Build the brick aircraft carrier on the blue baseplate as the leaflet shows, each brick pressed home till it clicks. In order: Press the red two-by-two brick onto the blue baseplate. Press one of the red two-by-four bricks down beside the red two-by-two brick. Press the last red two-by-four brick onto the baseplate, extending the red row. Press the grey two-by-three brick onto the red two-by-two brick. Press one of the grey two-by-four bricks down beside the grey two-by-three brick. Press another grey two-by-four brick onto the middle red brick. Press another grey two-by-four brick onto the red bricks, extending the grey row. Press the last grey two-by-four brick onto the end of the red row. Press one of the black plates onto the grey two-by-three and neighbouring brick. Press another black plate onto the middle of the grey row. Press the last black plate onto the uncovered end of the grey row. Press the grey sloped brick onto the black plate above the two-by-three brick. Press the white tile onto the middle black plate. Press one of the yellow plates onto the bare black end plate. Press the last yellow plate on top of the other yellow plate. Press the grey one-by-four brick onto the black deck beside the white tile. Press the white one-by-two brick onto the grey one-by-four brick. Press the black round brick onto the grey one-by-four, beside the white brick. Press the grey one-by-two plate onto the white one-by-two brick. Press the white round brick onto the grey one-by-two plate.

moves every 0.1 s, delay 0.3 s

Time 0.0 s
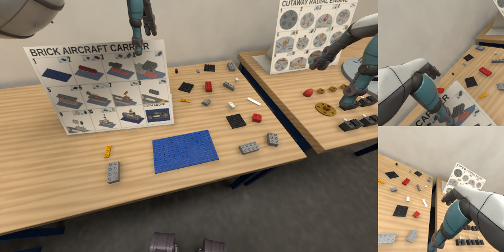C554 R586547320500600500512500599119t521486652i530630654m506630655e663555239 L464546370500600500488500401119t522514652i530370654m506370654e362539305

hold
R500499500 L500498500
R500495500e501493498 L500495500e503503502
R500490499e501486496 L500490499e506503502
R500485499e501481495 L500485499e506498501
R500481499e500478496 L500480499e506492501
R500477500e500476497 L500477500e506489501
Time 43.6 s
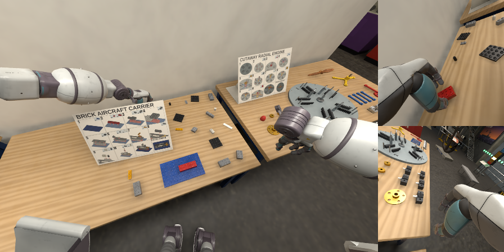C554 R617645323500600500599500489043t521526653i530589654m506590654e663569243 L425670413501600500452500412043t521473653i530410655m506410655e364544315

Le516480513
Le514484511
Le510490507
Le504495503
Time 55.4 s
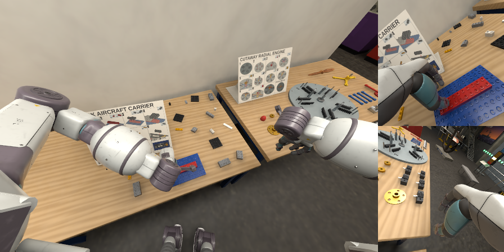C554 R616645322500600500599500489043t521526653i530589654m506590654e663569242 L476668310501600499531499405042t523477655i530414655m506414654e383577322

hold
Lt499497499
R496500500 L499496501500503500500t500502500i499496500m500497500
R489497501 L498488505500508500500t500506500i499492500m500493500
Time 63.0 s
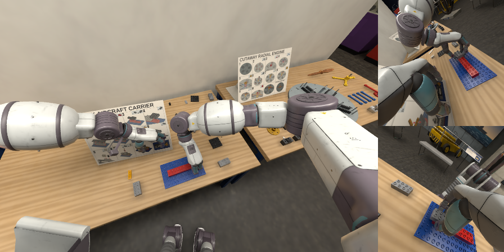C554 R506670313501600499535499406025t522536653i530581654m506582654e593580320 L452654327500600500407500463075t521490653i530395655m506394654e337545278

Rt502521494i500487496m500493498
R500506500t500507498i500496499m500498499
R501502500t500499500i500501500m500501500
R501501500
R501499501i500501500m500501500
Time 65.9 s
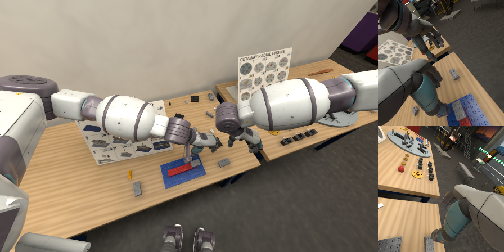C554 R567644326501600500600499492075t522510653i530605654m506606654e634536301 L523653318500600499407499463075t521490653i530395655m506394654e391572328

R542497509501481500500e536495452 L536524495e536525503
R541497508501482500500e538510444 L525525496e525522498
R535498506501485500500e532516447 L513523498e513517496
R526499505501489500500e523514458 L504519499
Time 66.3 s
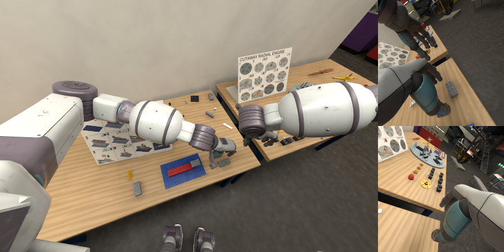C554 R585642330501600500598499520075t522510653i530605654m506606654e649532284 L544660315500600499407499463075t521490653i530395655m506394654e411583333

R514500503501494500500e512509476 L500511501
R504500502501498500500
hold
hold
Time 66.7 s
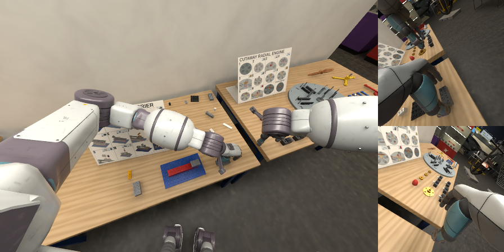C554 R598642333501600500592499539075t522510653i530606654m506606654e659537267 L549669315500600500407500463075t521490653i530395655m506394654e414588332

R503494503500494500500 L499505500500501500500
R507489507500488500500 L499510500
R511488511500484500500e512500472 L499513500500501500500
R514491514500482500500e513505467 L500513500t500498500i500502500m500502500
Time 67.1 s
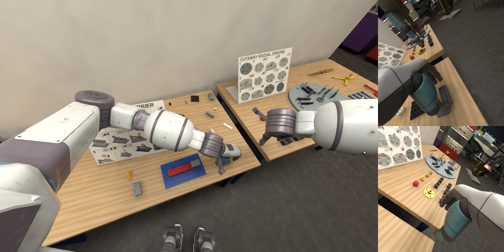C554 R599641333501600501591498541075t522510653i530605654m506606654e660537265 L549670315500600500407500463075t521490653i530395655m506394654e415589331

R516494516501481501500 L500511501t500495500i500505500m500505500
R517496518501481501500 L500507501t500495500
R518498519500481500500 Lt500495500i500505500m500505500
R517499519500481500500 Lt500496500i500505500m500505500
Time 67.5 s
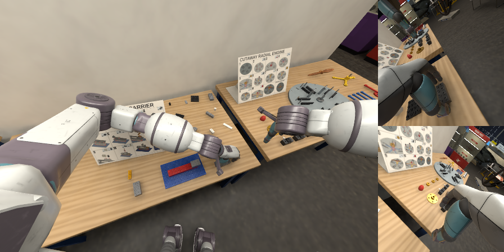C554 R604637339502600500579498562075t522510653i530606654m506606654e665537253 L549675315500600500407500464074t521489653i530395655m506395654e415591330

R514500516501485501500 L500500500t500496500i500505500m500505500
R511501512501489501500e504506485 Lt500496500i500505500m500505500
R507500506501494501500e503507488 Lt500501500i500501500m499500500
R503500502 Lt501489499i500506499m500503499
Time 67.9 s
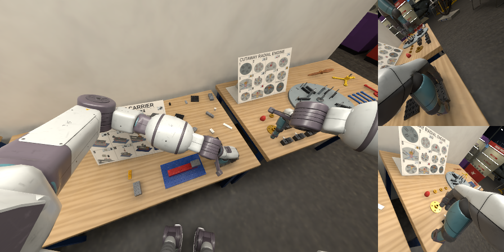C554 R611636346502600500559499581075t522510653i530606654m506606654e667537245 L549676315500600500407500464062t521484653i530401655m506401655e414592330

R500499501 Lt502477497i500513498m500506498
Lt502469495i500518497m500509498
Li500518497m500509498
Lt502470494i500520496m500511498
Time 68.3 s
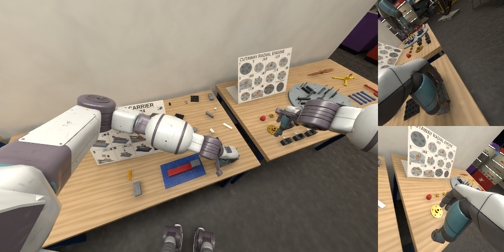C554 R613636349501600501552499585075t522510653i530606654m506606654e667538242 L549676315500600500407500464060t521483653i530403654m506403654e414592330

R502501502500498500500 L500495500500499500500
R505502505500494500500 L498486500500496500500
R507503508500491500500 L494477499501491500500
R508503509500491500500 L489473498500486500500e489501496
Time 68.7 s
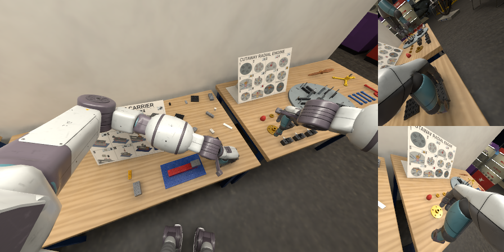C554 R613636349501600501551499586075t522510653i530606654m506606654e668538242 L549676315500600499407500463058t521482653i530404654m506403654e414592330

R508502509500491500500 L484472498500482500500e487503495
R508501509500491500500 L480472498501481500500e486504493
R510503510500489500500 L478476496500481500500e487506492
R512506513500485500500 L477477497500481500500
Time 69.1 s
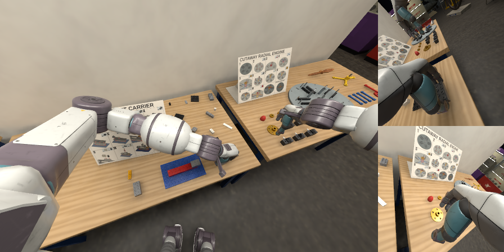C554 R617637353501600501540499592075t522510653i530606654m506606654e668538240 L544665315501600500416500446058t521482653i530404654m506403654e410592328

R512512512500484500500 L477480497500481501500
R509514510501486501500 L476481497500481501500
R506512505501491501500 L475483497500481501500e493505493
R502505502500496500500 L474485496501481501500e494505494
